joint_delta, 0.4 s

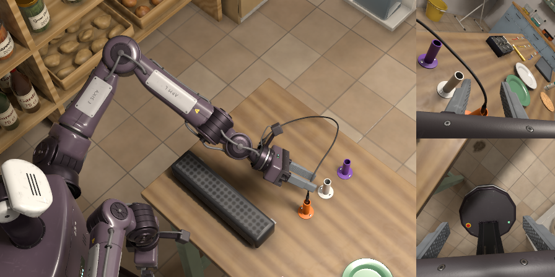R joints 143 19 -96 120 -72 49 -164, 308 -5 155, 0 0 -100, 0 -100 0, 110. L joints -53 127 40 103 -6 -15 -29, 694 204 113, 87 -32 -38, -7 -84 54, 44. Torso joints 577. Camera 542 -577 1697, -6 50 -86, 100 0 -7

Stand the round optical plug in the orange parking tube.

L499501499500502497497456
